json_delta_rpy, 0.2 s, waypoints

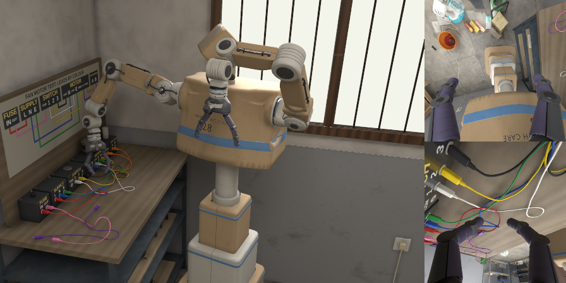R 130 -597 92, 22 29 -93, -79 62 1, 40, tips 0 -28 146, 0 28 147. L 276 69 452, 0 0 -100, 0 -100 0, 126, tips 0 75 146, 0 -74 147. Base. Camera 1457 618 981, -83 -40 -38, -44 90 3

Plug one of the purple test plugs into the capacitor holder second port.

{"right": {"position": {"x": 53.8, "y": 26.6, "z": 0.0}, "rotation": {"roll": -1.3, "pitch": 0.7, "yaw": 44.6}, "thumb": {"thumb_x": 0.0, "thumb_y": -0.7, "thumb_z": -0.5}, "index": {"index_x": 0.0, "index_y": 1.1, "index_z": -0.3}}, "left": {"position": {"x": -0.4, "y": 0.0, "z": 0.0}, "rotation": {"roll": -0.1, "pitch": 0.0, "yaw": 0.0}}}
